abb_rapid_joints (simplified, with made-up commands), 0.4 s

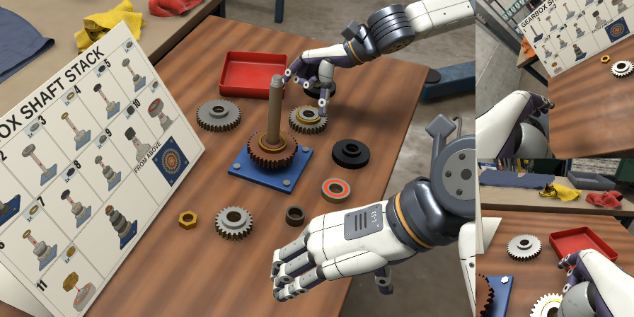R joints 61 75 -71 104 -132 47 -88, 606 -398 800, 32 39 -87, 78 -63 1, 72, tips 15 -12 123, 15 106 123, 6 43 74, -10 40 66, -22 39 60. L joints 75 36 -58 115 52 -102 63, 543 121 929, 0 0 -100, -100 0 0, 96, tips 15 12 123, 21 -106 124, 4 -106 125, -13 -107 122, -28 -104 102. Torso joints 547. Base. Camera 600 469 1435, 11 -72 -69, -99 -16 0
T_ROB_R: MoveAbsJ [61.3,75.2,-71.1,103.7,-132.1,46.8,-88.0], v10, fine, tool0;
T_ROB_R: g_MoveTo 72.0;
T_ROB_R: Set_thumb [15.0,-12.5,122.9];
T_ROB_R: Set_index [15.1,105.7,123.4];
T_ROB_R: Set_middle [6.2,43.3,74.3];
T_ROB_R: Set_ring [-10.1,40.1,66.1];
T_ROB_R: Set_little [-21.7,39.0,59.9];
T_ROB_L: MoveAbsJ [75.5,35.9,-58.3,115.4,52.1,-102.4,63.5], v10, fine, tool0;
T_ROB_L: g_MoveTo 96.0;
T_ROB_L: Set_thumb [15.0,12.0,123.1];
T_ROB_L: Set_index [21.1,-105.6,124.2];
T_ROB_L: Set_middle [4.0,-106.2,125.3];
T_ROB_L: Set_ring [-12.6,-106.9,121.5];
T_ROB_L: Set_little [-28.2,-104.4,102.2];
Set_torso [546.5];
Set_base [0.0,0.0,0.0];

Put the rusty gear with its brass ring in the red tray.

T_ROB_R: MoveAbsJ [66.3,63.0,-72.8,103.7,-135.2,54.5,-85.6], v300, fine, tool0;
T_ROB_R: g_MoveTo 72.2;
T_ROB_R: Set_thumb [15.1,-12.7,122.5];
T_ROB_R: Set_index [15.2,105.9,123.4];
T_ROB_R: Set_middle [6.2,43.3,74.4];
T_ROB_R: Set_ring [-10.1,40.2,65.3];
T_ROB_R: Set_little [-21.5,39.0,60.0];
Set_base [0.0,-0.1,0.0];
